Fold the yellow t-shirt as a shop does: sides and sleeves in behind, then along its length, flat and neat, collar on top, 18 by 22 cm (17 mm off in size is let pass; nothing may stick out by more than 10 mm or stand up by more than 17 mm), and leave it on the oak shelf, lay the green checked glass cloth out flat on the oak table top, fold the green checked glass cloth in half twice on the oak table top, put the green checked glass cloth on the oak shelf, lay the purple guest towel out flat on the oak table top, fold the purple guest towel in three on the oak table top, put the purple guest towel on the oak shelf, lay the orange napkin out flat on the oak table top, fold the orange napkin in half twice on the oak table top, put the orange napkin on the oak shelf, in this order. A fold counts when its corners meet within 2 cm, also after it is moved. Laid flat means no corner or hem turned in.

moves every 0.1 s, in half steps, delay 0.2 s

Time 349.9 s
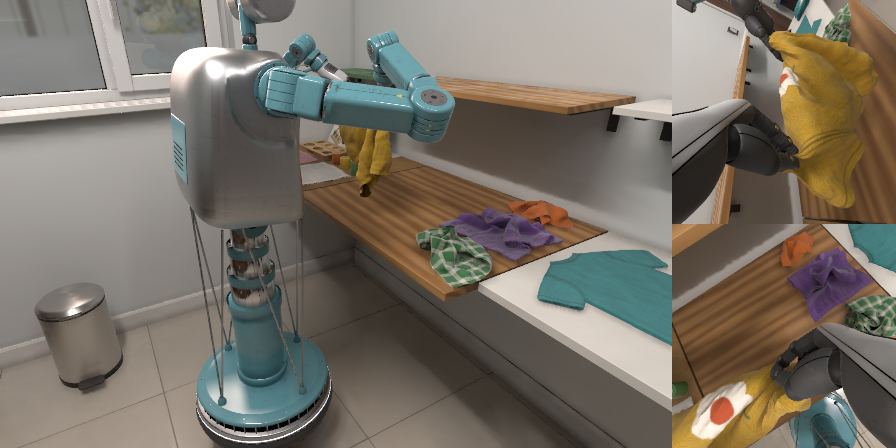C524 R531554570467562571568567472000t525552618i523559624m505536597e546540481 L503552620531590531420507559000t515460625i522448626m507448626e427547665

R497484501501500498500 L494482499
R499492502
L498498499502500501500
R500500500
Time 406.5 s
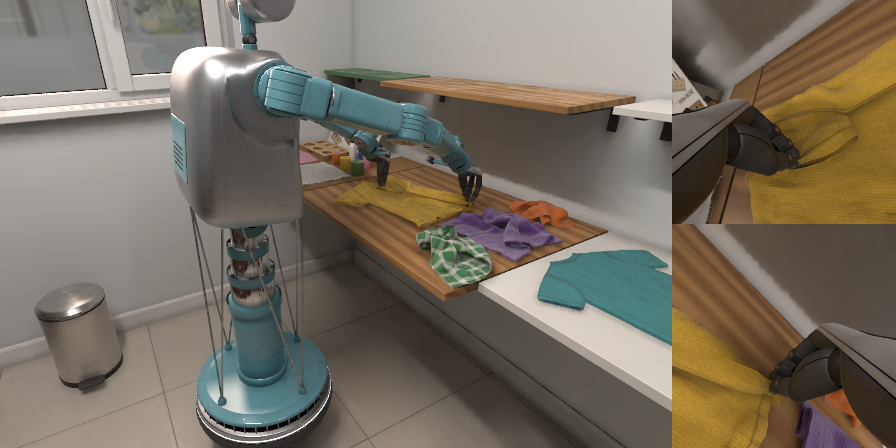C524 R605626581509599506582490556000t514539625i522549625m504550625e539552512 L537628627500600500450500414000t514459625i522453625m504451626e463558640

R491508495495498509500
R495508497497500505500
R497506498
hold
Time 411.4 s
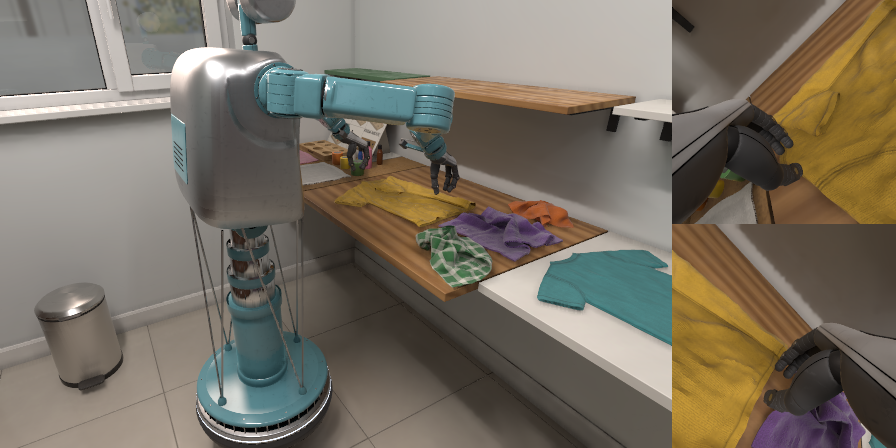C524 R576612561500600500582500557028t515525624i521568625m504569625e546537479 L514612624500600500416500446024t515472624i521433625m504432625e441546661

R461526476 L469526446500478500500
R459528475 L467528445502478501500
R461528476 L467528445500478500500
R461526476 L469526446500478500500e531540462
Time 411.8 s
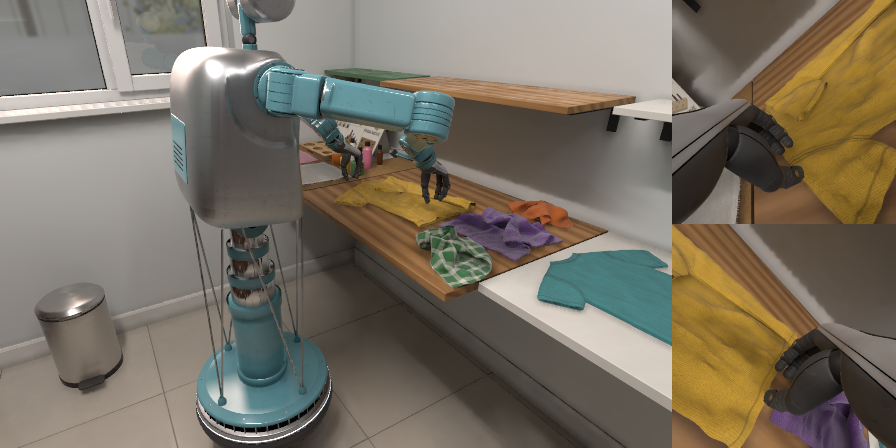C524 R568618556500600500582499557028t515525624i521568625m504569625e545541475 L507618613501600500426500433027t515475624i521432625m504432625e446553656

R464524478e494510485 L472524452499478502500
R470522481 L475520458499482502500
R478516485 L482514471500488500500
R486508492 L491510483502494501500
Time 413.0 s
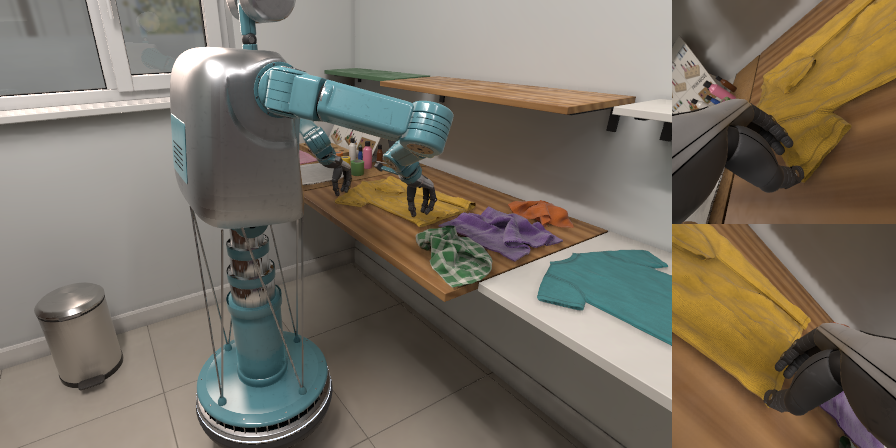C524 R558625550500600500582500557028t515525624i521568625m504569625e543545469 L499625599500600500441500419027t515475624i521432625m504432625e454566644

R503522499 L503522499
R503524499 L500522500
R500520500 L500520500
R500516500 L500516500
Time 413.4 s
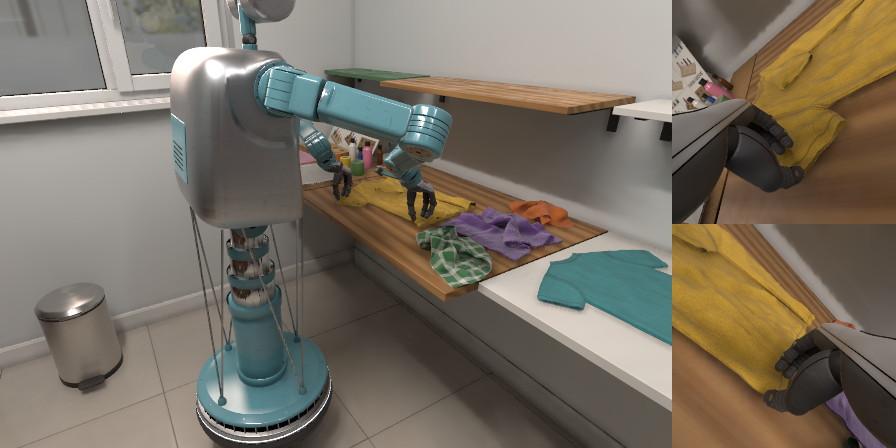C524 R558629550500600500582500557028t515525624i521568625m504569625e542547470 L499629599500600500441500420027t515475624i521432625m504432625e454567643

R500512500 L500512500
R500510500 L502510501
R500506500
R500504500 L500504500
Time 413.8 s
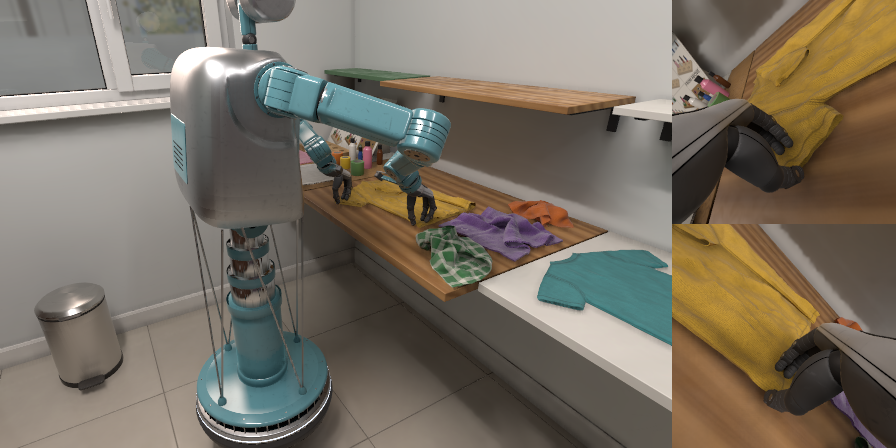C524 R558632550500600500582500557028t515525624i521568625m504569625e542550471 L499632599500600500441500420027t515475624i521432625m504432625e453569642

Li500498500
R500504500m500500501
Li500498501m500499501
hold
Lt500498500i500499500m500500501
Ri500501501 Lt501493499i500503499m500502499
Rt500503500i500499500m500497500 Lt501489498i500505499m500503499
R497504498t500505500i500496500m500495500 L498504496t502480494i500512497m500507498
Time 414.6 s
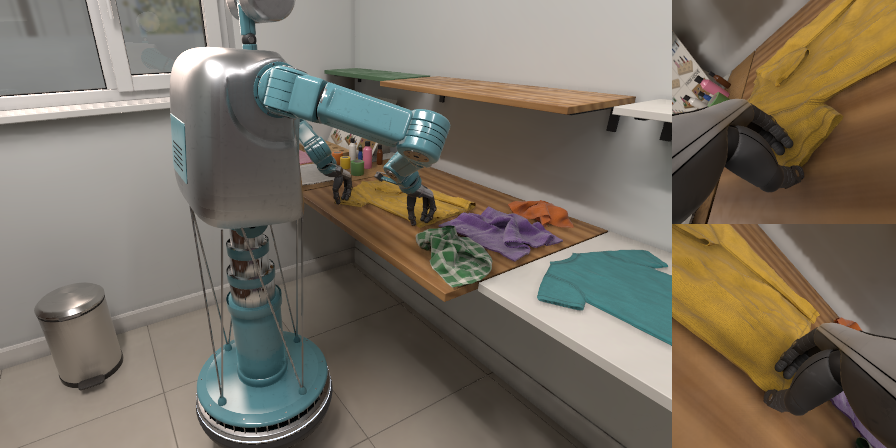C524 R559632550501600501582499557027t515525624i521567625m504568625e542550471 L499632599500600501441501419026t515474624i521433625m504433625e453569642

R495504497t500505500i500495500m500495500 L496504495t503471487i499520493m500511496
R494504494t500505500m500495500 L494502494t503473487i499519492m500511496
R492504493t500504500i500495500m500495500 L495500493t502480490i499515493m500509497
R492504493t500504500i500495500m500495500 L497500494i500516494
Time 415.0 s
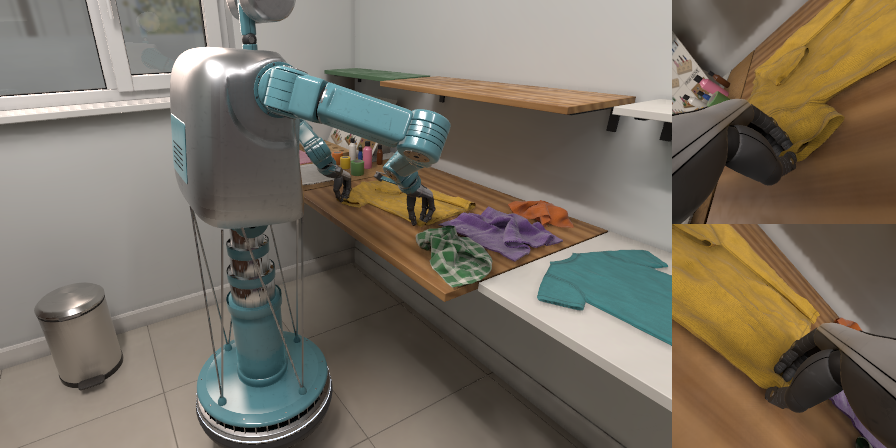C524 R558632550501600501582499557018t515530624i521564625m504563625e542550471 L499633598500600500441500419000t517455619i520443622m504441622e453569642

R494504494t500504500i500495500m500495500 L496500495t503480490i500518493m501506498
R494506494t500505500i500495500m500495500 L496502495i500519492m501506498e505498498
R492506493t500505500i500494500m500495500 L497502494t503479489i500520492m501507498
Rt500505500i500494500m500495500 Lt504478489m500508498
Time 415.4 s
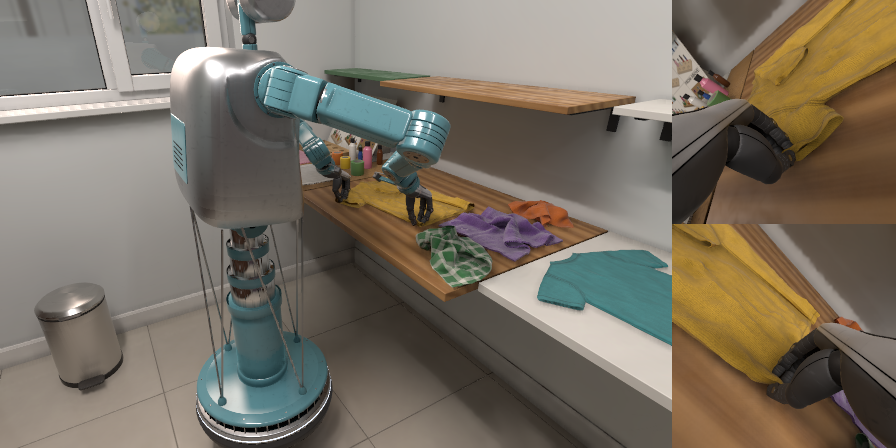C524 R557632549501600501582499557008t515534625i521559626m504557625e541550470 L498633597500600500441500420000t516454619i519442623m504445622e453570641

Rt500505500i500494500m500495500 L498502499i503521491
Rt500506500i500493499m500495500 Lt504476488m501508497
Rt500508499i500493498m500494499 Lt504476487i502522490m501508496
Rt500510497i499492497m500497498 Li498523489m501508496
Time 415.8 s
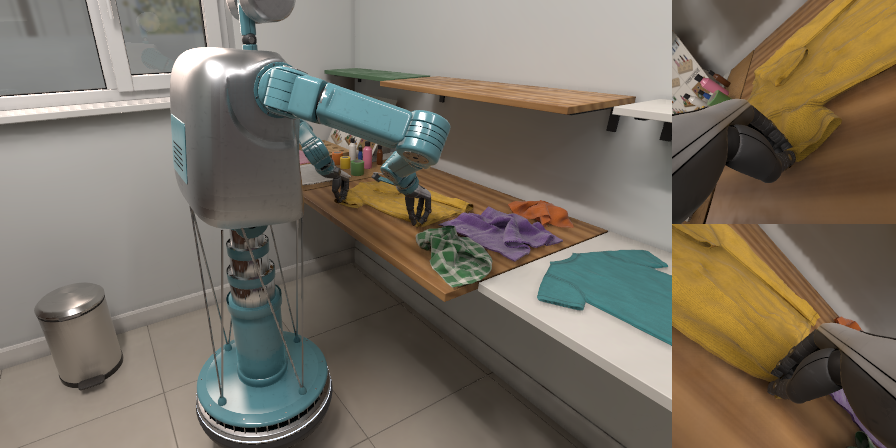C524 R556632549501600501582499557000t516538625i521554626m504552626e541550469 L498633596500600500441500419000t517454620i520443624m504447623e454570641

Rt502525490i498483493m501492496 Lt502476487
Rt504538481i497474487m501488493
Rt505542477i497471485m501486492 Lm500509496
Li498524489
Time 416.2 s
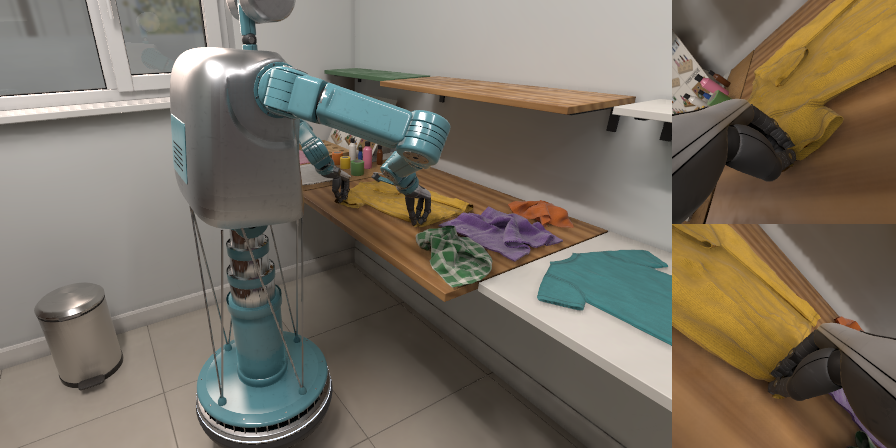C524 R556632549501600501582499557000t515539626i521552626m504550625e541550469 L498633596500600500441500420000t517453620i521443625m505447623e454570641

hold
Rt505541477 Lt503475486
Lm500509495
Li497524488
hold
R500504500 L502502501
R500502500e504492505 L503498502
R503496499e504490505 L505492503
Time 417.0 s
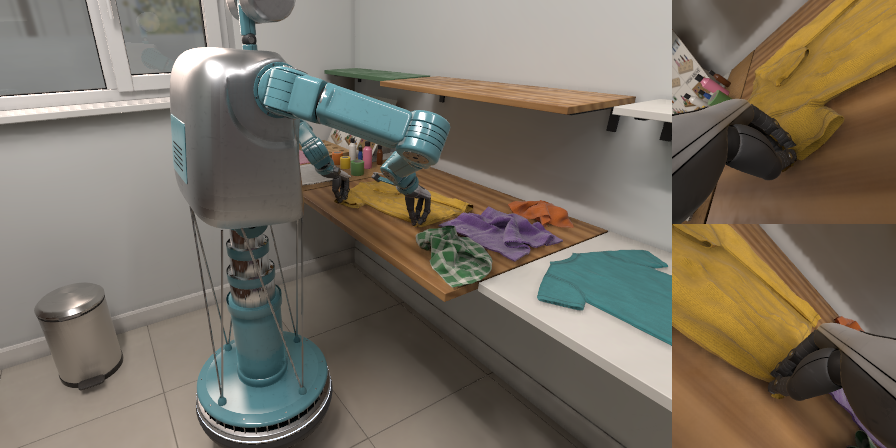C524 R556632549500600501582499557000t516539625i521551626m505550625e541550469 L498632596500600500441500419000t518453621i523443625m504448623e454570641

R503492502 L506484506
R507486504 L508478507
R509482505 L509474508
R509480505 L511472509
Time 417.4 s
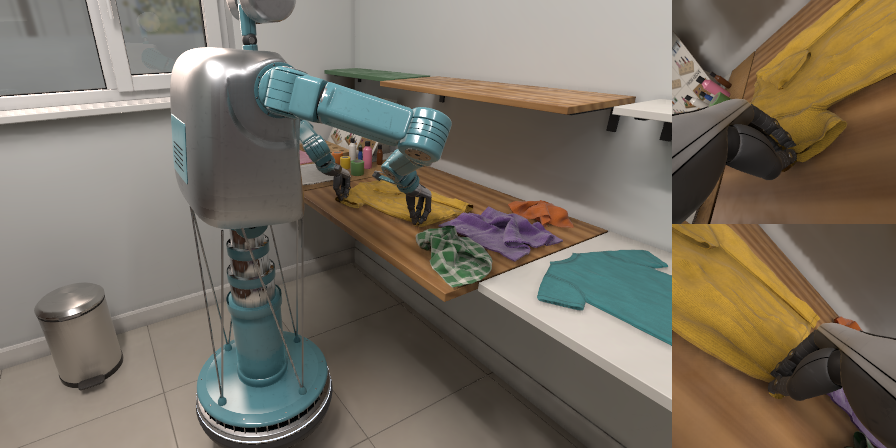C524 R557631549500600500582500557000t516539625i521551626m505550625e542549470 L499630597500600500441500420000t518453621i523443625m504448623e454569642

R507482504 L510472510500498500500
R507484504 L508476509
R505486503 L506480506
R503492502 L505488503
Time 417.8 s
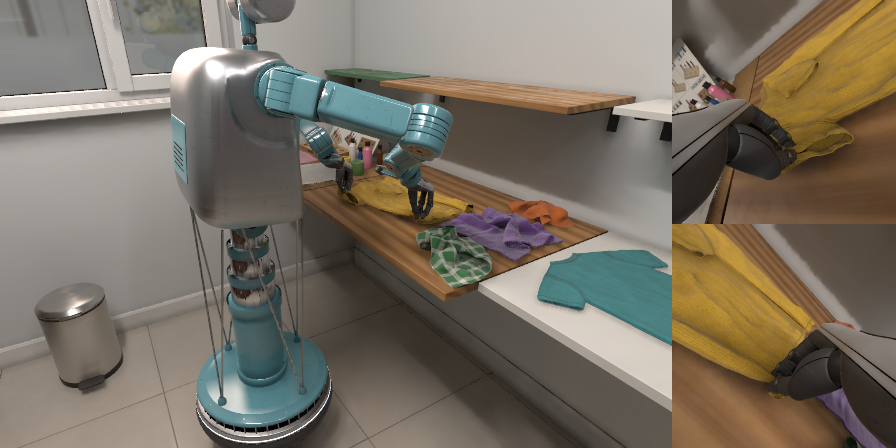C524 R558627550500600500582500557000t516539625i521551626m505550625e543547470 L501624599500600500441500419000t518453621i523443625m504448623e455566643

R502496501 L503492502
R502498501
hold
hold
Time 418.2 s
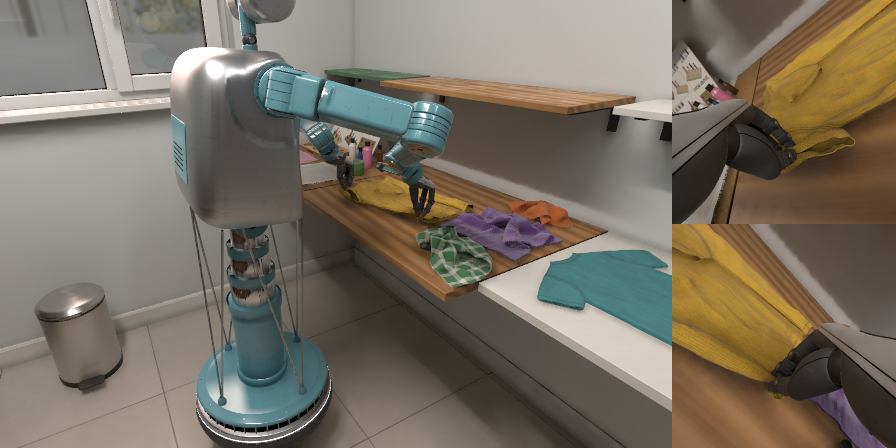C524 R559626550500600500582500557000t516539625i521551626m505550625e543546470 L502622600500600500441500419000t518453621i523443625m504448623e455565644

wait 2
R502500501 L502498501500502500500
L506496506500504500500
R504498505 L512490511500508500500e500480512
R506496506 L519484515500510500500e500474516
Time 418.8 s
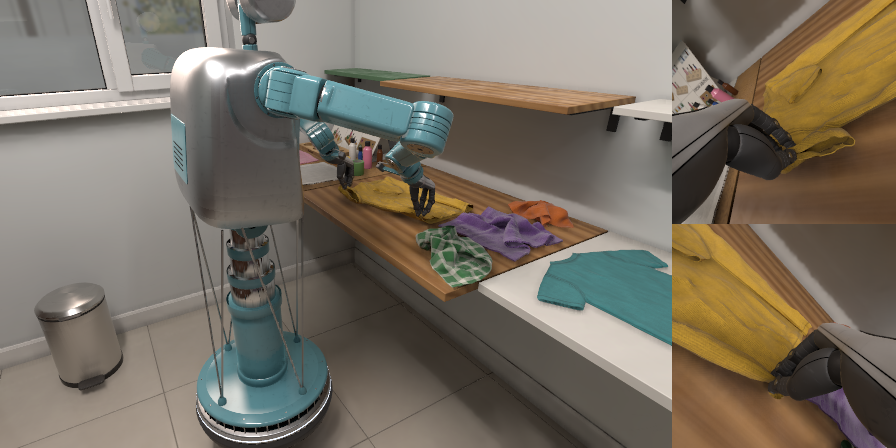C524 R559625550500600500582500557000t516539625i521551626m505550625e543546470 L502621600500600500440500420000t518453621i523443625m504448623e455564644

R509496508 L523478520500512500500m501508496e495472520
R512496507 L526476524500514500500e493472521
R511496509 L527476525498516499500e492470523
R509496508 L529480526498516499500
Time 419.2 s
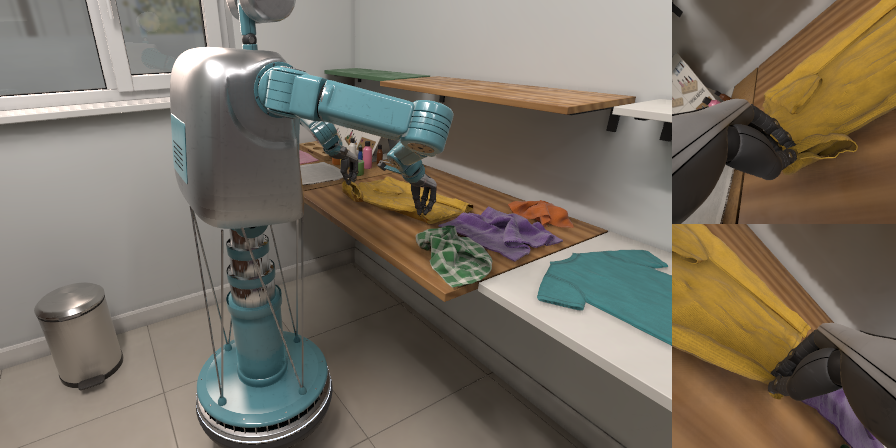C524 R561625552500600500582500557000t516539625i521551626m505550625e543545471 L506618604500600500434500425000t518453621i523443625m504448623e455560647

R511496509 L531482527500516500500t502474485
R511498509 L533484528500514500500
R511500509 L533488528501514498500
R512498507 L533490528501514498500
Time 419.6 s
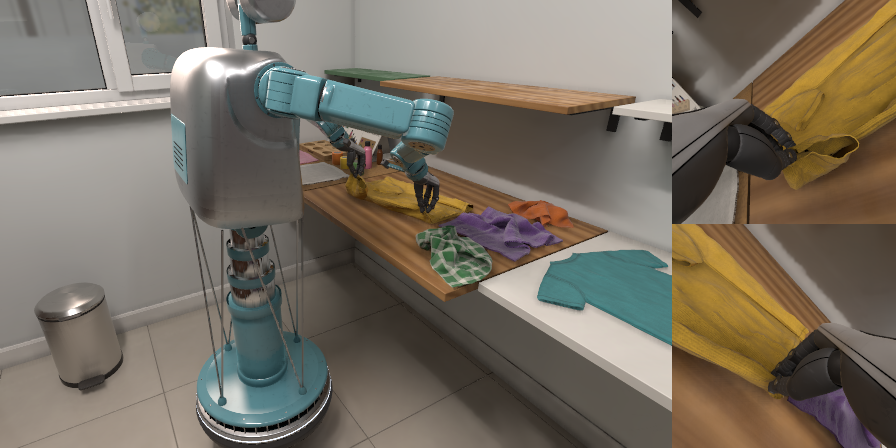C524 R563624554500600500582500557000t516539625i521551626m505550625e544545472 L512613609500600500426500433000t518453621i523443625m505448623e453554652

R512498507 L534492526500514500500
R511500509 L533494528500514500500
R511502509 L533498528500514500500e495482509
R511502509 L531504527500516500500e497484505
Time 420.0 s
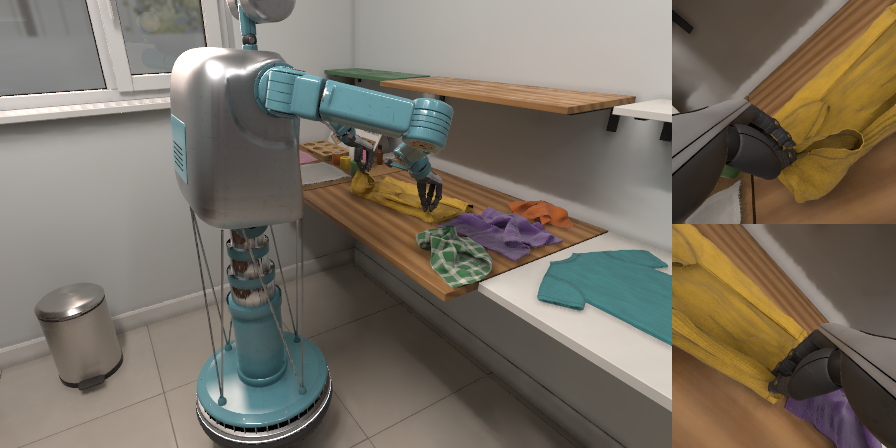C524 R566624555500600500582500557000t516539625i521551626m505550625e544545474 L520611615500600500419500441000t518453621i523443625m505448623e451550654

R511504509500498500500 L532512525500516500500e498492503
R511506509 L532516525498514499500
R511506509 L531518527498514499500
R512504507 L529520526501514498500
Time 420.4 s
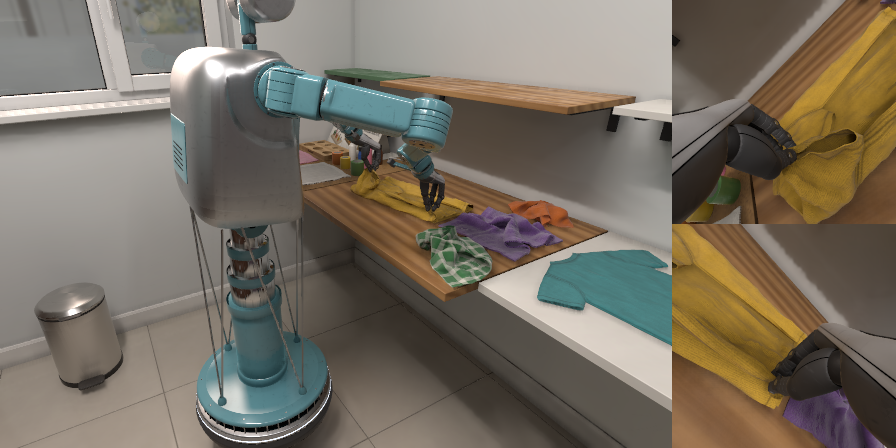C524 R568624557500600500582500558000t516539625i521551626m505550625e544545476 L526613621500600500413500451000t518453621i523443625m505448623e451548655

R510506506500498500500 L527524522501514498500
R510508506 L525526521500514500500
R508508507 L523530520500512500500
R508508507 L521534516500510500500
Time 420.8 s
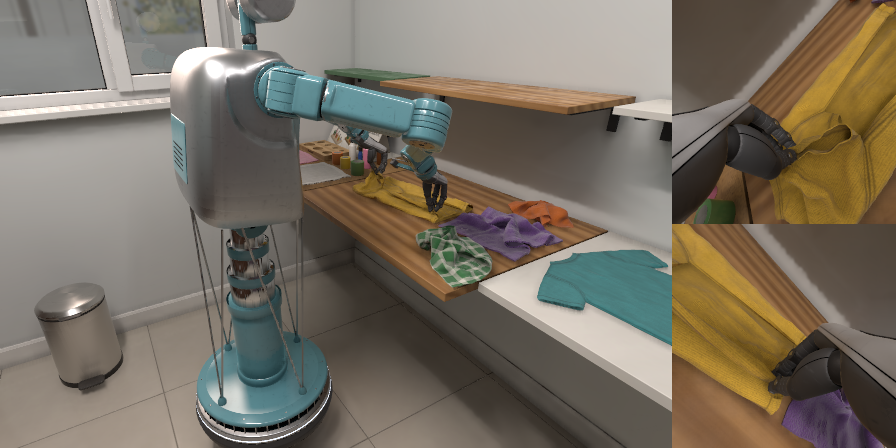C524 R571626559500600500581500558000t516539625i521551626m505550625e545545478 L533618626500600500408500460000t518453621i523443625m505448623e451549655

R506508506 L518532513500510500500
R505508503 L515528513501508498500
R503504502 L510518510499506497500
L506510506
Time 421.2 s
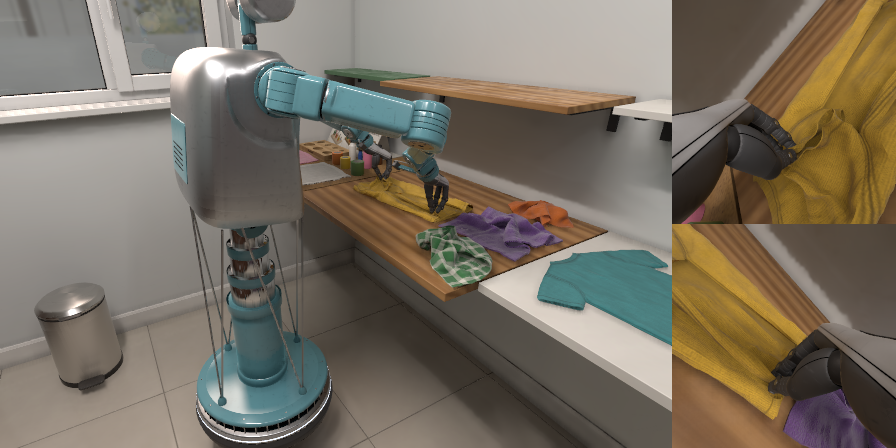C524 R572627560500600500581500559000t516539625i521551626m505550625e545546480 L537624629500600500406500467000t518453621i523443625m505448623e452551653

R502500501 L502504501
hold
hold
hold
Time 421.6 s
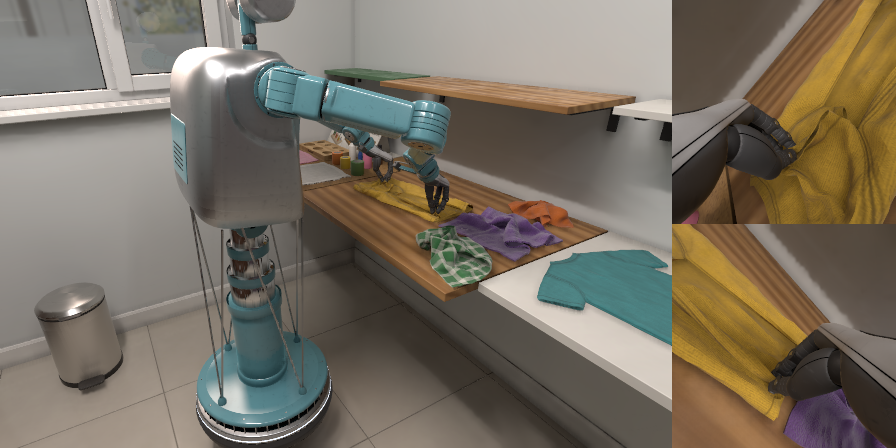C524 R573628560500600500581500559000t516539625i521551626m505550625e545547480 L538626630501600500405500469000t518453621i523443625m505448623e452552653

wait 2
L502500501
R502500501 L503500502500502500500
R503500502 L506500506
R505500503 L509500508501502498500
R508500507e503494511 L513500510501504498500e508492498
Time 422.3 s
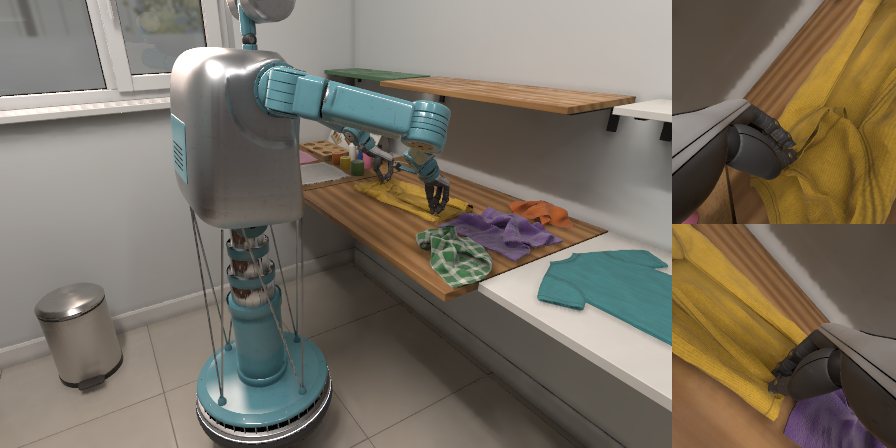C524 R573628560500600500581500559000t516539625i521552626m505550625e545547480 L539626631501600500405500470000t518453621i523443625m505448623e452552653

R508500507 L514500512501504498500
R509500505 L515500513501504498500
R509502505 L515500513501504498500
R509500505 L515498511
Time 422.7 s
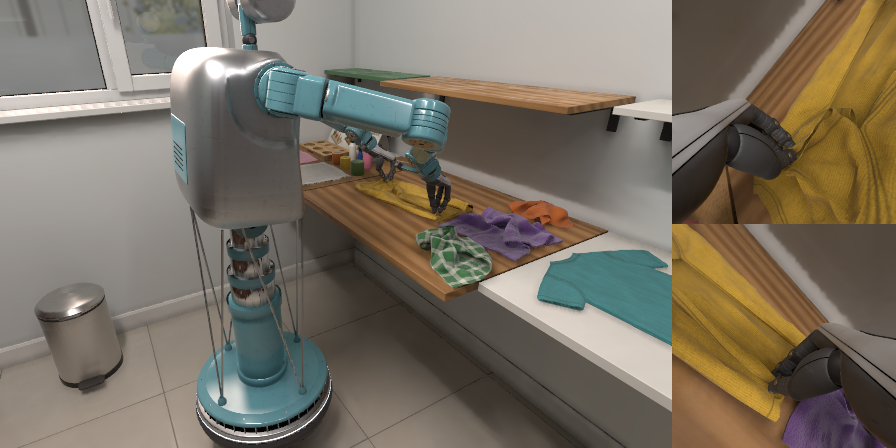C524 R574628561500600500581500559000t516539625i521552626m505550625e545546482 L541626633502600500404502472000t518453621i523443625m505448623e454551652

R507500504 L510500510499502497500
R505500503 L506500506499502497500
L502500504
L502500501
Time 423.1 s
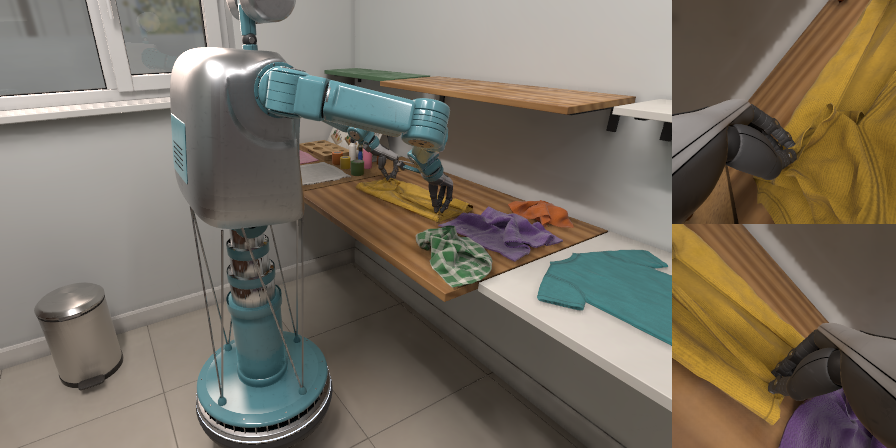C524 R576628562500600500581500559000t516539625i521552626m505550625e545546483 L544626635503600500403503474000t518453621i523443625m505448623e455551651

hold
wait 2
Rt505540478m500488493 Lt502475486
Rt503529486i498481491m500494496 Lt501484492i497517493m500503498
Rt500507496i499500498m499507499 Lt498504500i498502498m500493501
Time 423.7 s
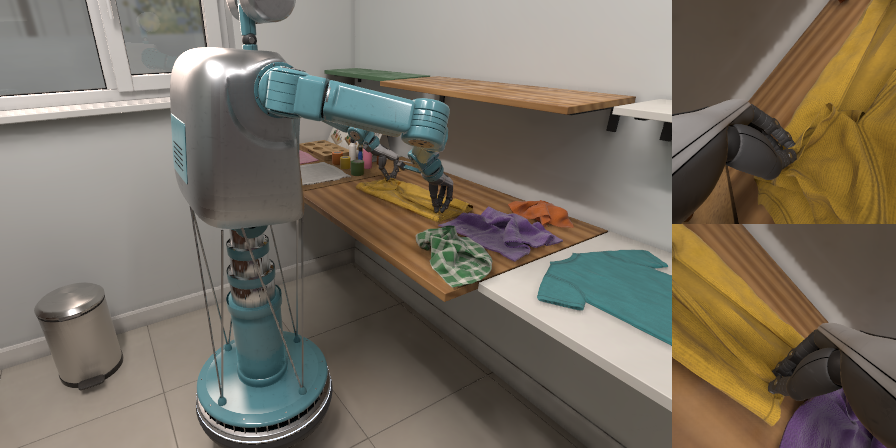C524 R576628562500600500581500559000t516539625i521551626m505550625e545546484 L544626636503600500403503474000t518453621i523443625m505448623e455551651

Rt499490499i500514500m498514500 Lt498518503i498492500m500486502
Rt500487499i500514499m499516500 Lt498521504i498491500m500486502
Rt500485500i500515499m500513501 Lt499519503i499491501m500490501
Rt500493500i500506499m500505500 Lt499508501i500496500m500497500
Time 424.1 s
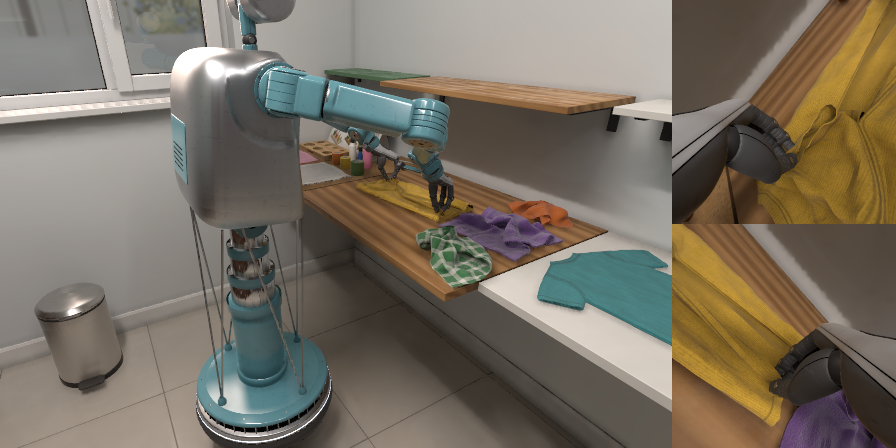C524 R576628562500600500581500559007t515536624i521559626m504559625e545546484 L544626636503600500403503474008t516462622i521439625m504439625e455551651

Rt500498500i500501500 Lt500501500i500499500
Rt500501500m500499500
Li500501500
hold
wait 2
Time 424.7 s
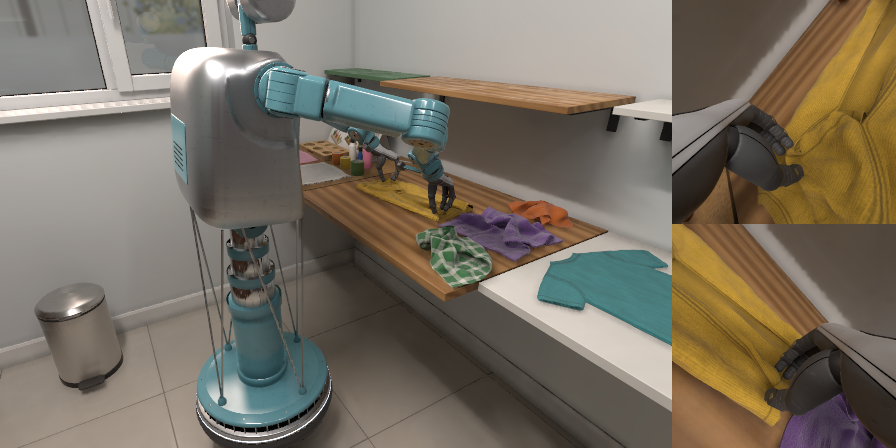C524 R576628562500600500581500559024t515527624i521567625m504567625e545546484 L544626636503600500403503474024t515473624i521434625m504433625e455551651

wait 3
R501500503 L502500501
R502500504 L503500502
R509500505 L508500502
R514500508 L511500504
R516500512 L515500506
R518500513 L516500509
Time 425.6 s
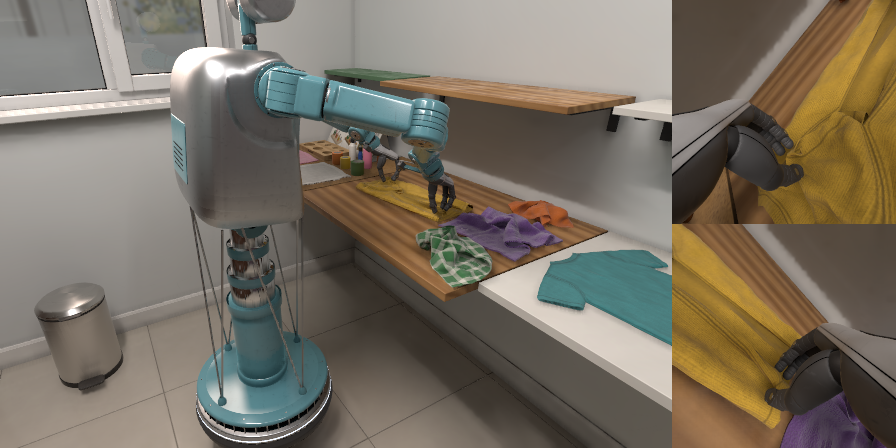C524 R577628563500600500581500559024t515527624i521567625m504567625e545546484 L545626636503600500403503474024t515473624i521434625m504433625e456551651

R518496513 L514496508
R515492511 L513492505
R511486509 L511488504
R509482505 L509484505
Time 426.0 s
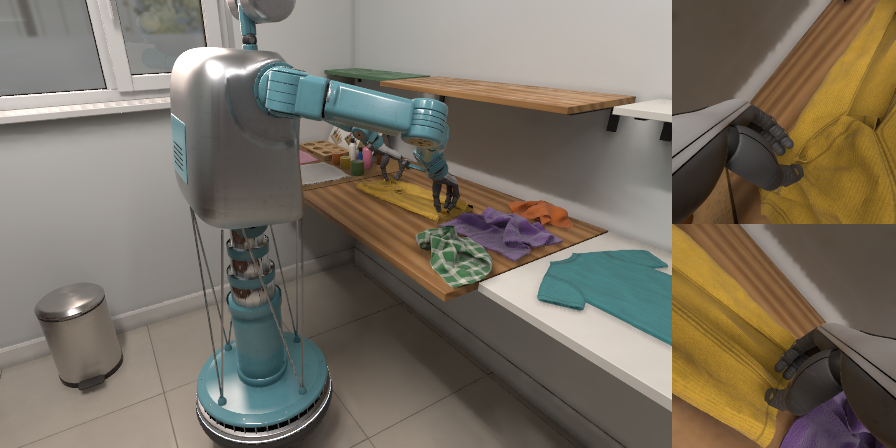C524 R581628565500600500581500559024t515527624i521567625m504567625e545546488 L548626637503600500403503474024t515473624i521434625m504433625e458551649

R507478504 L507480504
R505478503 L507478504
R505480503 L505480503
R504484500 L505484503
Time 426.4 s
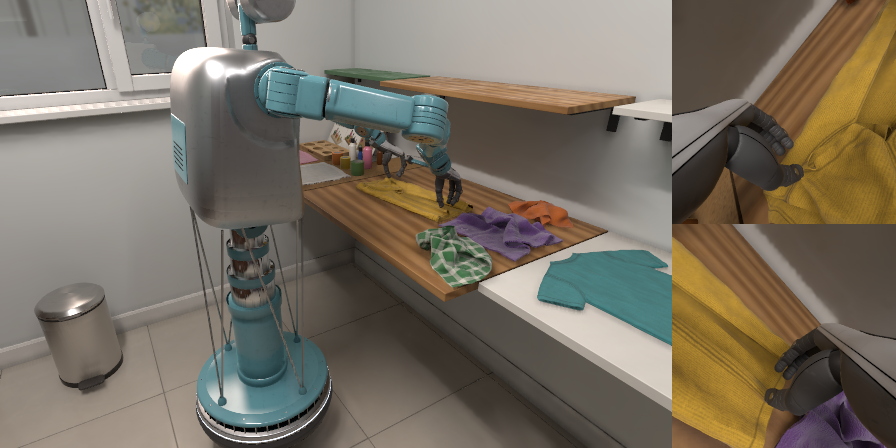C524 R583624567500600500581500559024t515527624i521567625m504567625e546544489 L550623638503600500403503474024t515473624i521434625m504433625e459549649

R502488501e502486504 L503490502
R502494501 L502494501
hold
hold
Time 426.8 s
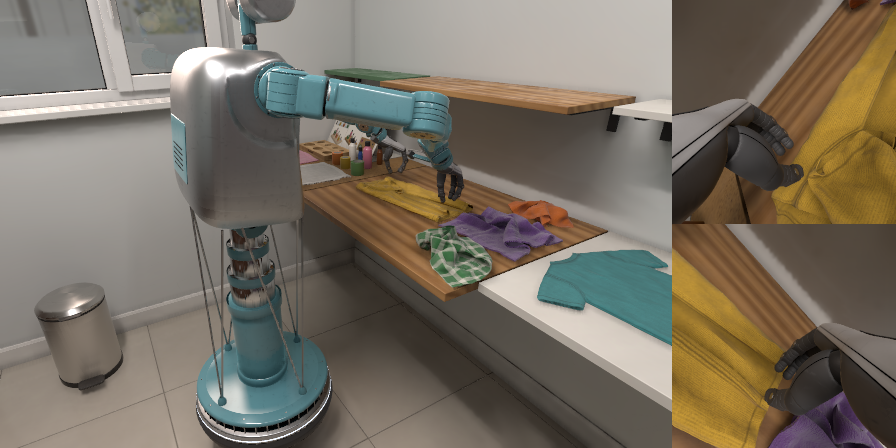C524 R584621567500600500581500558024t515527624i521567625m504567625e546542488 L551619639503600500403503474024t515473624i521434625m504433625e459548649

hold
R499500502t500493500i500507500m500507500 L498500499500502500500t500506500i500493500m500494500
R498500503500502500500t500488500i500512500m500512500 L498500496500506500500t500512500i500488500m500488500
R495500509500506500500t500483500i500516500m500517500 L496500495502510501500t500517500i500483500m500484500
R493500512500510500500t500482500i500517500m500518500 L495500493502516501500t500518500i500482500m500483500
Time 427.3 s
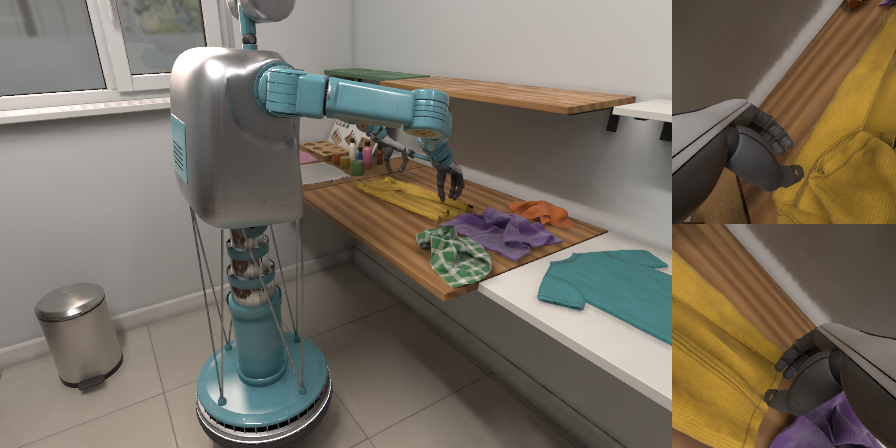C524 R584620568500600500581500558031t515524624i521570625m504570625e546541489 L551619639503600500403503475030t515476624i521431625m504430625e459548649

R491500516500512500500t500481500i500518500m500518500 L493502489500522500500t500518500i500482500m500482500e496490507
R490500517500514500500t500483500i500515500m500517500 L491502488500524500500t500518500i500483500m500483500
R489502519500514500500i500511500m500511500 L491502488499524502500m500488500
R489502519500514500500t500494500 L489502487499526502500
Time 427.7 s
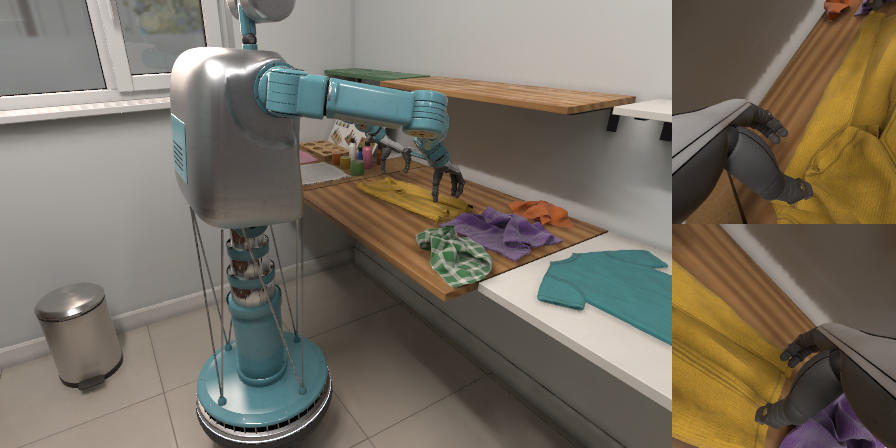C524 R582620570500600500585500552075t515502624i521592625m504592625e546542491 L550619637503600501401503488074t515497625i521408625m504408625e458546650

R489502519500514500500 L489502487500526500500
R491502520500514500500 L491502488500526500500
R491502520500514500500 L492502486501526503500
R489500519500516500500 L491502488501526503500
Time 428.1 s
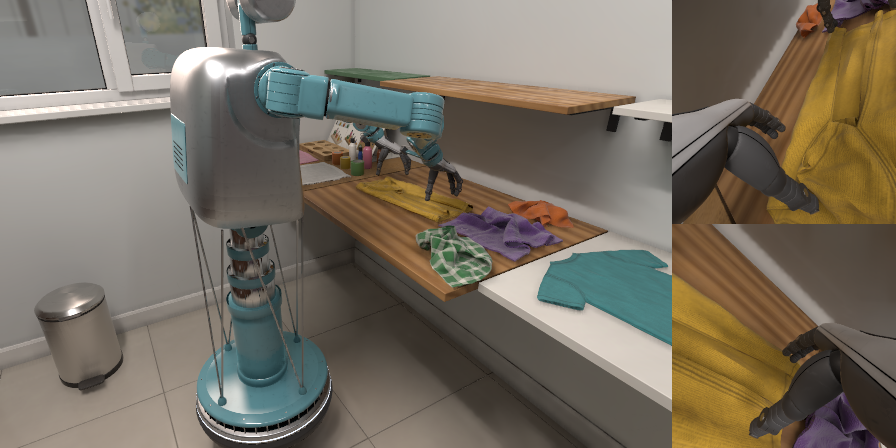C524 R580621574500600500590500543092t515493624i521600625m504600625e545544496 L548620634503600500400503507092t515507624i521400625m504400625e457545652

R490500517500516500500 L492500486499526502500
R489502519498514499500 L489502487499526502500
R489502519498514499500 L489502487500526500500
R489502519500514500500 L489502487500524500500
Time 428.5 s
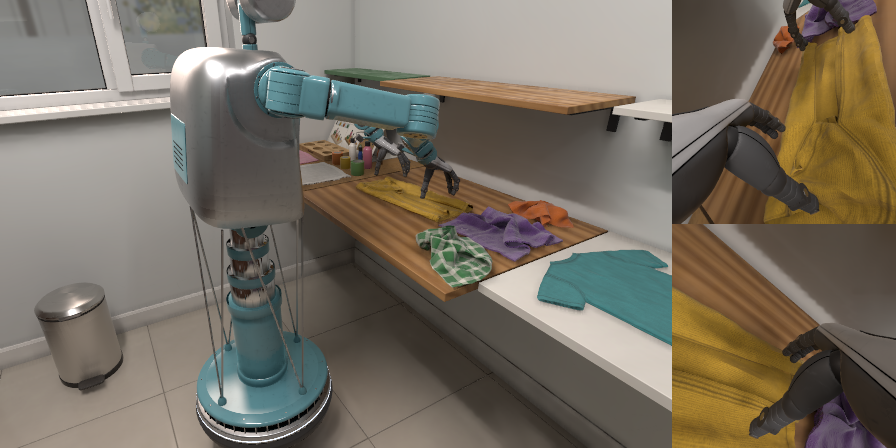C524 R578621578500600500595500532092t515493624i521600625m504600625e544545502 L546620631501600500404501526092t515507624i521400625m504400625e457546652

R491500516500512500500 L491502488501522503500
R492500514500510500500 L494502490501520503500
R497500510500506500500 L497502494500514500500
R499500506500504500500 L498502496500508500500
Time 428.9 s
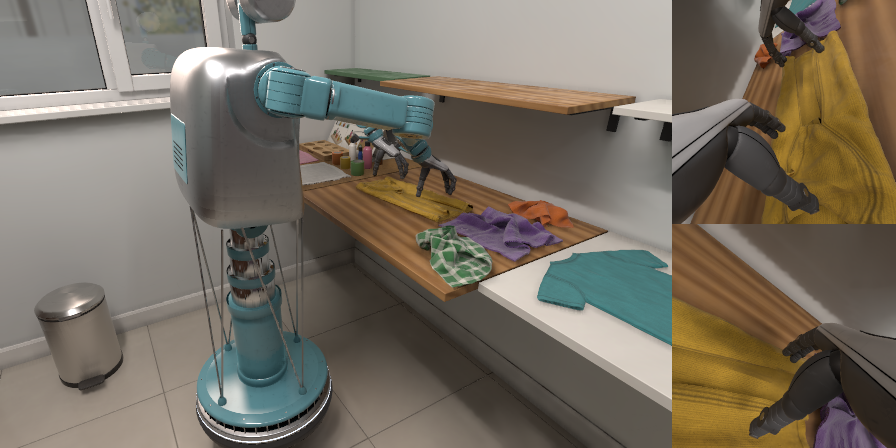C524 R576621582500600500597500523092t515493624i521600625m504600625e542547508 L544620629500600500410500543092t515507624i521400625m504400625e456548652

R498500503 L498500499
hold
hold
hold
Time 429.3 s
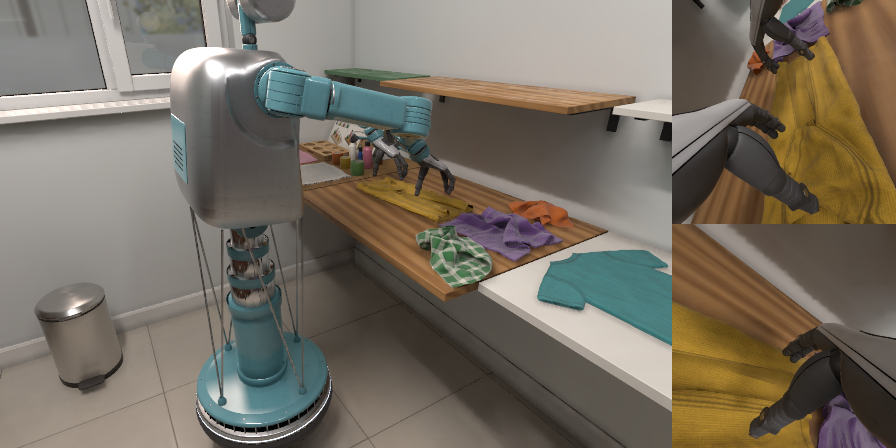C524 R575621583500600500598500520092t515493624i521600625m504600625e542547510 L543621628500600500412500547092t515507624i521400625m504400625e456549651

R501502498 L500502500
R501506498 L500506500
R500514500 L500512500
R499520502 L500518500
R500524500e496506507 L500524500e506508494
R500526500 L500526500
